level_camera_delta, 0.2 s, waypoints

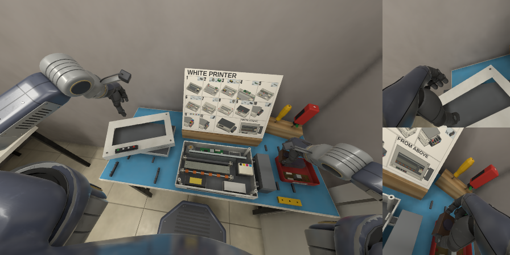R 398 506 234, -1 100 0, 37 0 93, 30, tips 15 15 124, 16 76 125, 6 45 63, -10 42 56, -22 42 50. L -272 359 380, 4 100 4, 24 2 -97, 68, tips 15 -5 124, 21 -88 126, 3 -88 126, -12 -88 122, -27 -90 109. Base. Camera 1431, 0 80 60, 100 0 0

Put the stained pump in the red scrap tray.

R537515490499554499485t502524495i502477495m500500500r500499501l500500500 L500500500500500500501t500500500i500500500m500500500r500500500l500499500 B500500500
